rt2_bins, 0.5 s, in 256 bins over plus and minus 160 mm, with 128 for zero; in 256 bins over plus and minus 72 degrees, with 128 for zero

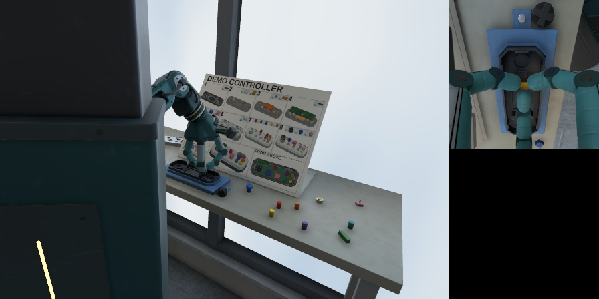R 249 -196 39, -6 -8 -99, -34 94 -5, 11, tips 0 -13 136, 12 7 136, -12 7 136. Base. Camera -400 -141 376, 91 -15 -38, -14 -99 6

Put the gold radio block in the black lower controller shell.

0 129 127 118 128 128 128 255 128 128 128 128 127 127 128 128 128 128 128 128
